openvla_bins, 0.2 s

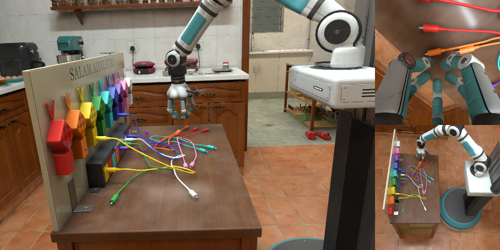R -28 -41 1271, 7 93 37, -100 4 8, 29, tips 0 -23 146, 21 -7 145, 13 18 146, -13 17 145, -21 -7 145. Base. Camera 1184, -4 -96 -28

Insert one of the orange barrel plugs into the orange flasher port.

135 139 129 133 135 127 53 128 128 128 128 128 128 128 128 128 128 128 128 128 128 128 128 128 128
